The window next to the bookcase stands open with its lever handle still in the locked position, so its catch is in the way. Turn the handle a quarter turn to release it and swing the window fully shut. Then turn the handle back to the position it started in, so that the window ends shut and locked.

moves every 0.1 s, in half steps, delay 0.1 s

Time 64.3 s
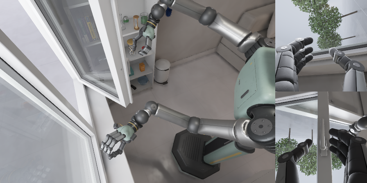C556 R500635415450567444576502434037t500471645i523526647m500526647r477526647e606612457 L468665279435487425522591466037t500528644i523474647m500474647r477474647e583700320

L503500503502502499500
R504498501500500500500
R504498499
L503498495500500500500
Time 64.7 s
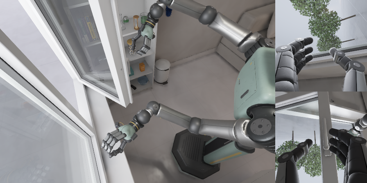C556 R499635416450567445574500433037t500471645i523526647m500526647r477526647e606611456 L468665280435488425522591466037t500528645i523474647m500474647r477474647e583700320

hold
hold
hold
hold
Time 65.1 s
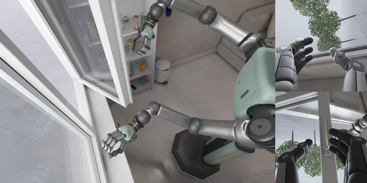C556 R499635415450567445574500433037t500471645i523526647m500526647r477526647e606611456 L468665279435488425522591466037t500528645i523474647m500474647r477474647e583701320

L503498497
R505498496 L505498496
hold
hold
hold
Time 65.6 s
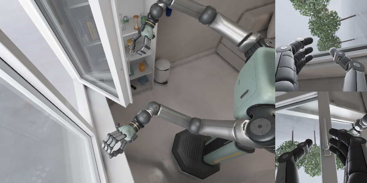C556 R499635415450567445574500433037t500471645i523526647m500526647r477526647e606611456 L468665279435488425522591466037t500528645i523474647m500474647r477474647e584701320

R497512484t500503500i500498500m500498500r500498500
R487528468t500505500i500495500m500495500r500495500
R479542452t500505500
R474546448t500505500i500495500m500495500r500495500
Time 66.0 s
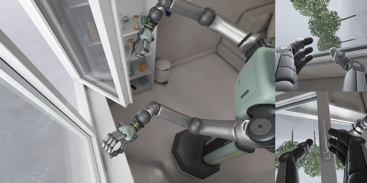C556 R496640410450567445574500433030t500475645i523523647m500523647r477523647e603614455 L468665279435488425522591466037t500528645i523474647m500474647r477474647e584701320

R471550446t500505500i500495500m500495500r500495500
R471546453t500505500i500495500m500495500r500495500
R478540459t500505500i500495500m500495500r500495500
R484528472t500505500i500495500m500495500r500495500
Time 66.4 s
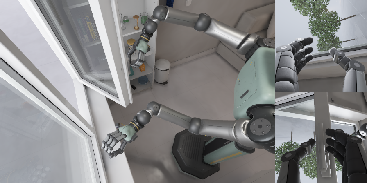C556 R490650400450567445574500433020t500480645i523517647m500517647r477517647e598620450 L468665279435488425522591466037t500528645i523474647m500474647r477474647e584701320

R489522480t500505500i500495500m500495500r500495500
R493514485t500505500i500495500m500495500r500495500
R496508489t500500499i500495500m500495500r500495500
R499504492t500499500i500495500m500499500r500495500
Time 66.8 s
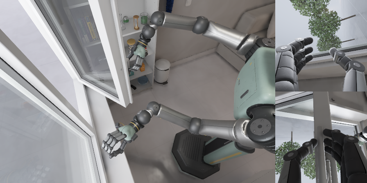C556 R487654397450567445574500433013t500483645i523512647m500513647r477512647e596621448 L468665279434488425522591466037t500528645i523474647m500474647r477474647e584701320

R501502496502500499500i500495500r500495500
Ri500495500r500495500 L501498497
Ri500497500m500498500r500499500
R504500499t500510496i500496498m500494498r500496498
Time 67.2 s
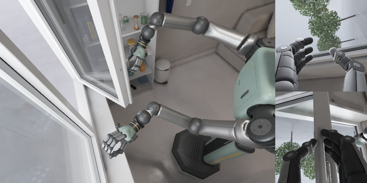C556 R487654396450567445574500433014t500482645i523507647m500513647r477509647e596621447 L468665279435488425522591466037t500528645i523474647m500474647r477474647e584701320

Rt500519491i500492495m500488495r500491495
Rt500526487i500489494m500485494r500487494
R504498499t500524488m500485494r500487494
Rr500487494
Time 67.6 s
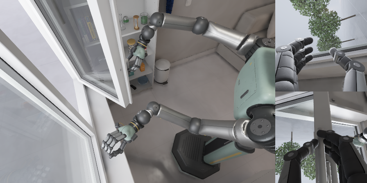C556 R487655397450567445574500433009t500486644i523497642m500512647r477508647e596621447 L468665279435488425522591466037t500528645i523474647m500474647r477474647e584701320

Rt500517492i500499499m500488495r500490495
Rt500506498i500501501m500496499r500496499
Rt500499500i500503501m500500499r500501500
Rt500499500i500503501m500501500
Rt500499500i500503501
Ri500503500m500501500r500501499
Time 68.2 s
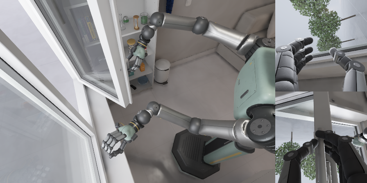C556 R487655396450567445574500433013t500484644i523498642m500514647r477510647e596621447 L468665279435488425522591466037t500528645i523474647m500474647r477474647e584701320

Rt500498500i500504501m500503500r500503500
Rt500493500i500512502m500507500r500509499
Rt500488500i500518504m500508500r500514500
Ri500518503r500511500
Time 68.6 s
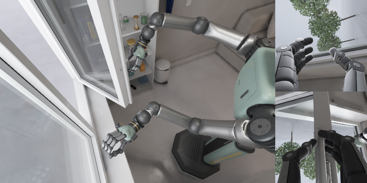C556 R487654396450567445574500433023t500478644i523508644m500519647r477517646e596621447 L468665279435488425522591466037t500528645i523474647m500474647r477474647e584701320

Rt500495500i500513502r500506500
Rt500500501i500508501
Ri500504501
Rt500503500
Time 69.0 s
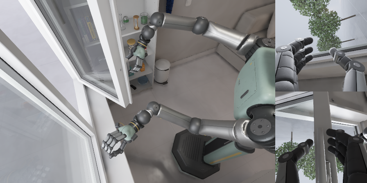C556 R487654396450567445574500433030t500475645i523522646m500523647r477522646e596621447 L468665279435488425522591466037t500528645i523474647m500474647r477474647e584701320

Rt500502500
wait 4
R501498496
R500498494
R499498492
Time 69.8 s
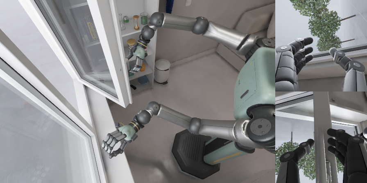C556 R487654396450567445574500433029t500476645i523522646m500523647r477522646e595621447 L468665279435488425522591466037t500528645i523474647m500474647r477474647e584701320

hold
R503498495
hold
hold
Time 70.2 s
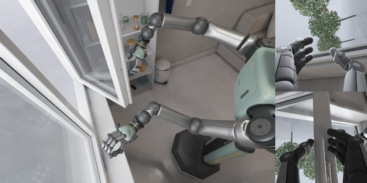C556 R486654395450567445574500433029t500476645i523522646m500523647r477522646e595621446 L468665279435488425522591466037t500528645i523474647m500474647r477474647e584701320

hold
Rt500504500i500497500m500496500r500497500
Rt500505500i500495500m500494500r500496500
Rt500505500r500496500
Rt500505500i500495500m500494500r500496500
Rt500505500i500495500m500494500r500496500
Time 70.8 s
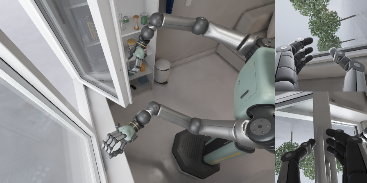C556 R486654395450567445574500433020t500480645i523518646m500517647r477519646e595621446 L468665279435488425522591466037t500528645i523474647m500474647r477474647e584701320

Rt500501500i500495500m500494500r500496500
Ri500495500m500494500r500496500
Ri500495500m500499499r500496500
Ri500495500r500496500
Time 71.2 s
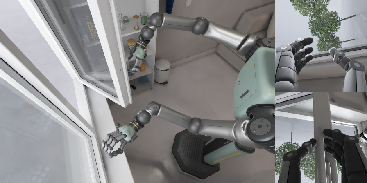C556 R486654395450567445574500433015t500481645i523513647m500513648r477515646e595621446 L468665279435488425522591466037t500528645i523474647m500474647r477474647e584701320

Ri500495500m500500499r500496500
Ri500495500r500496500
Ri500495500r500496500
Rr500496500
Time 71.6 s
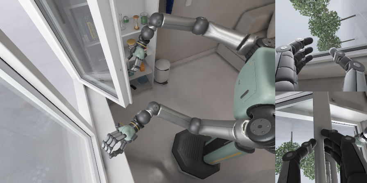C556 R486654395450567445574500433015t500480645i523507647m500514647r477510646e595621446 L468665279435488425522591466037t500528645i523474647m500474647r477474647e584701320

Rr500495500
Ri500499500r500498500
Rt500511496i500495497m500495498r500497498
Rt500520491i500490495m500490496r500493496
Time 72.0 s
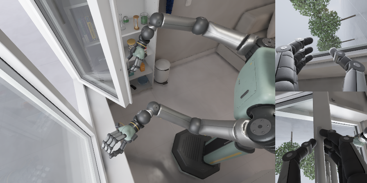C556 R486654395450567445574500433015t500480645i523506647m500513647r477506646e595621446 L468665279435488425522591466037t500528645i523474647m500474647r477474647e584701320

Rt500527487i500485493m500486494r500489494
Rt500525488i500485493r500491496
Ri500484492m500486494r500494497
Ri500483492
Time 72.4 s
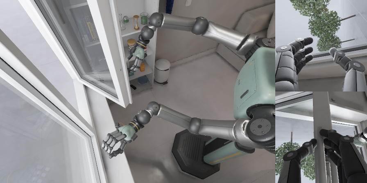C556 R486654395451567445574500433011t500483644i523506647m500512646r477502644e595621446 L468665279435488425522591466037t500528645i523474647m500474647r477474647e584701320

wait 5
R500498500503500508500 L504502501502504499500
R497498503507500515500 L506504504503508497500e502506487
R488498508514500523500 L505508509503512495500
R480496515519500532500i500481491r500495498 L504512511504514494500e509512478
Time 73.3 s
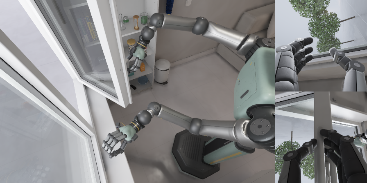C556 R486654395447567447574506434011t500484644i523508647m500513646r477502644e596622448 L469665280431490428522592466037t500528645i523474647m500474647r477474647e585702317

R471492520522502541500 L503516514506516494500e513514483
R466488524527502548500t500522489i500478489m500484494 L503518516508518491500e519514487
R466482524528502552500 L503516516508518491500e520512491
R470478523528500552500 L505514515508518491500e514512478
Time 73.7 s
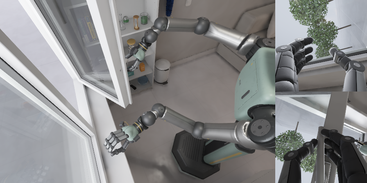C556 R481654398431559458569537438011t500485644i523509648m500514647r477502644e601626454 L469669283423498437523592468037t500528645i523474647m500474647r477474647e589706314

R471474520528500552500 L509516514508518491500e509514470
R471468520529502554500 L508518512508516491500e511512475
R475464519529502554500 L506518513509516490500e513508487
R478462516529500554500 L507518515509516490500
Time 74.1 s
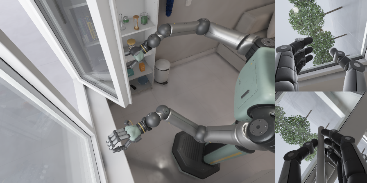C556 R475650402414540468551570450011t500485644i523509648m500514647r477502645e605631458 L470674287415506447526592470037t500528645i523474647m500474647r477474647e592708309

R482458515528500552500 L510518516509516490500
R483454512528500552500 L511518515511516490500
R487452511529500554500 L511518515512514492500
R490450508529500554500 L510520516511514490500
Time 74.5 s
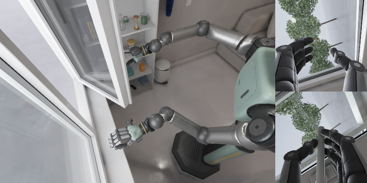C556 R471644405405515473524591467011t500485644i523509648m500514647r477502645e608636460 L471678291411517458529592474037t500528645i523474647m500474647r477474647e596710309

R493450504528500552500 L510520518511516490500
R496450501525498549500i500477488m500483493r500493496 L510520518511514490500
R502456499523498543500 L510522518511514490500
R503458497519498538500 L510522518511514488500e499504484
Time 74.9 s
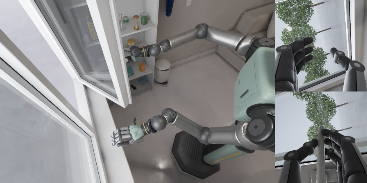C556 R469637406404490474493599486011t500485644i523509647m500514647r477503645e607640459 L472683295408527470534592479037t500528645i523474647m500474647r477474647e599711309

R505464496515498531500 L512522517511512488500e492506471
R504462494510498524500t500522488i500481492m500485494 L511522520511512488500e492504482
R500466487502500512500 L511524520513512487500
R495472479494502502500 L511524520512512485500
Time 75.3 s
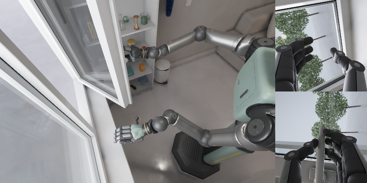C556 R469634406406478473479598496012t500487643i523513648m500517648r477504646e606643458 L474689301409537481540590482037t500528645i523474647m500474647r477474647e599712305

R487478467492506496500 L512524521510512486500
R480484454492508494500 L509524520510510486500
R471490440490512491500e454498450 L508526518511510483500
R464494432490514491500e445496438 L508524516511510482500
